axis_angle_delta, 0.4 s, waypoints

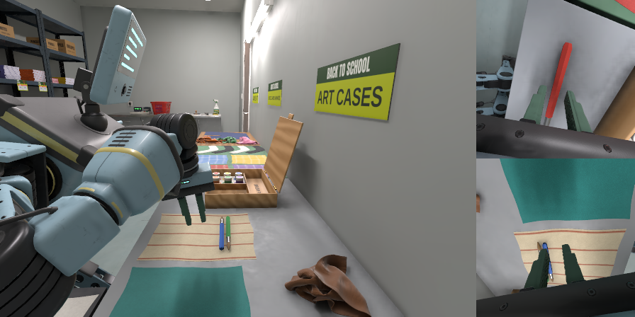R 465 -228 133, 16 18 -97, -98 -10 -18, 22. L 357 337 32, 0 0 -100, 100 10 0, 30. Base. Camera 524 -751 398, 7 97 -23, 100 -6 2

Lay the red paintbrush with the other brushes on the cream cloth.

right position: 0.0 0.0 0.0
left position: 0.0 0.0 -2.1; rotation: -0.34 -0.33 0.88 0.1
base: 0.0 0.0 0.0
